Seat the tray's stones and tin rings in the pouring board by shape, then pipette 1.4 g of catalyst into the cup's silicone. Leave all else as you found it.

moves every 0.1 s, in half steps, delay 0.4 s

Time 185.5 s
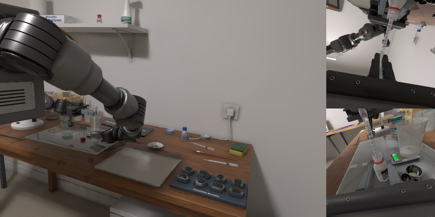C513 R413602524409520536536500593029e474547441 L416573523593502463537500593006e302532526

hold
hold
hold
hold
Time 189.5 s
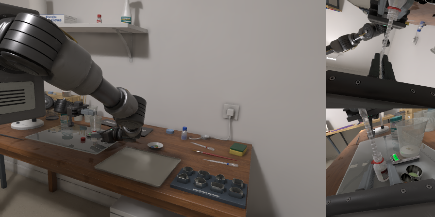C513 R413602524409520536536500593029e474547441 L416573523593502463537500593006e302532526

hold
hold
hold
hold
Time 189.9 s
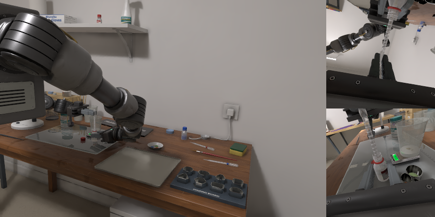C513 R413602524409520536536500593029e474547441 L416573523593502463537500593006e302532526

hold
hold
hold
hold
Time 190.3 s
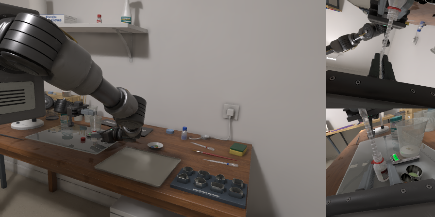C513 R413602524409520536536500593029e474547441 L416573523593502463537500593006e302532526

hold
hold
hold
hold
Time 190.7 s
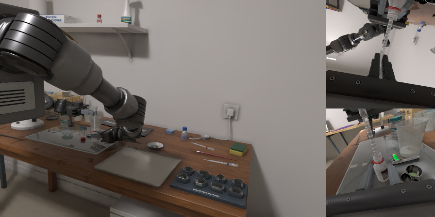C513 R413602524409520536536500593029e474547441 L416573523593502463537500593006e302532526

hold
L500478500
L500454500
L499428502
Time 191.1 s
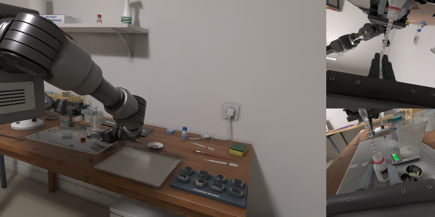C513 R413602524409520536536500593029e474547441 L416573523593502463537500593006e302532526

L499418502
L499410506e479444511
L498416515
L489436540
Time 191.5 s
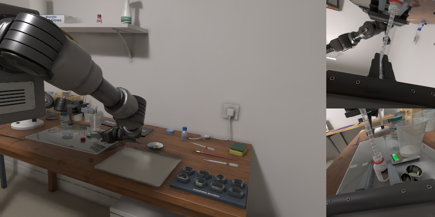C513 R413602524409520536536500593029e474547441 L416568523593502464537500593006e300527527

L484462565
L479486583
L479498588
L478510585
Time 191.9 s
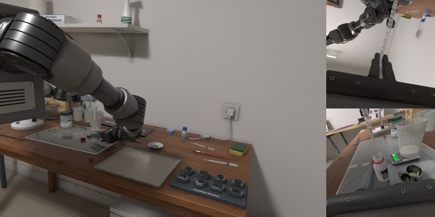C513 R413602524409520536536500593029e474547441 L416552525593503463537500593006e296518528

L480520579
L486534553
L495540527
L500530507
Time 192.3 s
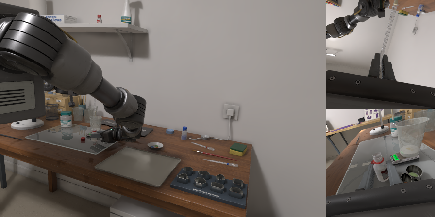C513 R413602524409521536536500593029e474547441 L412549538593502463537500593006e297517529

hold
L500502500
hold
hold
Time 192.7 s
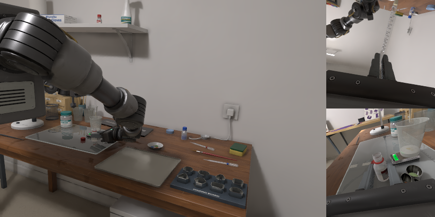C513 R413602524409521536536500593029e474547441 L409554549593502463537500593006e301522529

L500500500499500502504
hold
L500500500500500500500
L500500500500500500504
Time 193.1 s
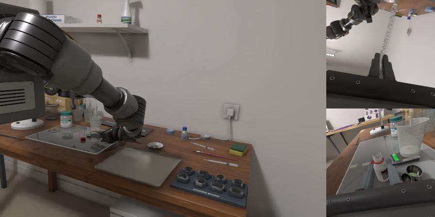C513 R413602524409520536536500593029e474547441 L409556549593502463537500593006e301523528

hold
hold
hold
hold
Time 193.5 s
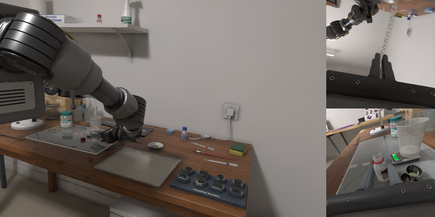C513 R413602524409520536536500593029e474547441 L409556549593503463537500593006e301522528

hold
hold
hold
hold
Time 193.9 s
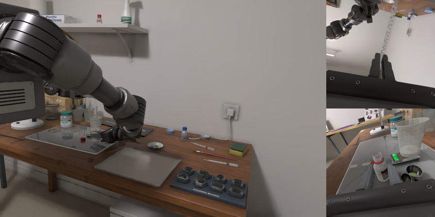C513 R413602524409520536536500593029e474547441 L409556549593503463537500593005e301522528

hold
hold
hold
hold
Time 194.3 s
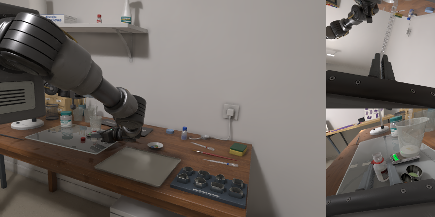C513 R413602524409520536536500593029e474547441 L409556549593503463537500593005e301522528

hold
L498474503
L498450508502498504500
L490452520508488526500
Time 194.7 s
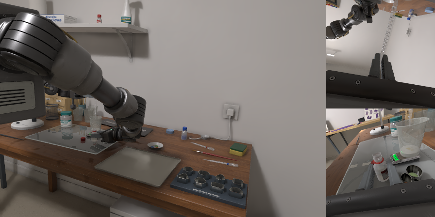C513 R413602524409520536536500593029e474547441 L409556549593503463537500593005e301522528

L484482530513474552500
L472514542515464570500
L466534545512458576500
L464544544505454576500
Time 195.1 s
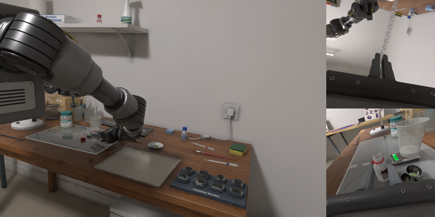C513 R413602524409520536536500593029e474547441 L409550550593505464536500593005e298516529

L465548542499450574500e529416506
L466550540496446572500e555422510
L464552539495446570500e583432514
L465554535490444566500e604446514
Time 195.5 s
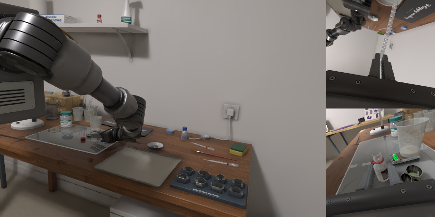C513 R413602524409520536537500593029e474547441 L404553557588546488512503599005e293495530

L463558534482442564500
L464564527475438560500
L466568524471436555500
L471580520470432545500
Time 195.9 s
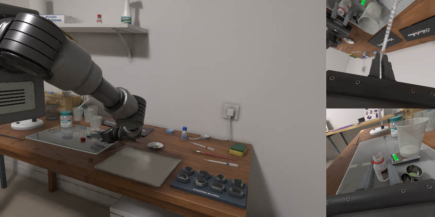C513 R413602524409520536537500593029e474547441 L397562565558581511477503597005e306482532

L472590518469430535500
L477606514473436525500
L485612509481452516500
L492616505490472508500
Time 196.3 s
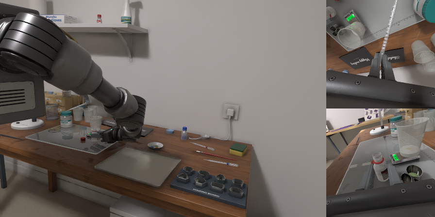C513 R413602524409520536536500593029e474547441 L391572570524596514444501583005e324481533

L499608502
L500586500500498500500
L503558499
L500538500
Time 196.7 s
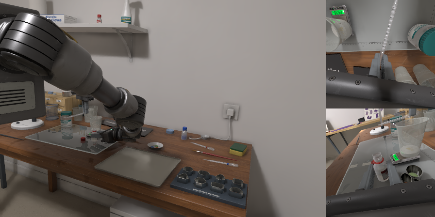C513 R413602524409521536536500593029e474547441 L386593573501600501415500552005e347499531

L500528500
L500516500
hold
hold
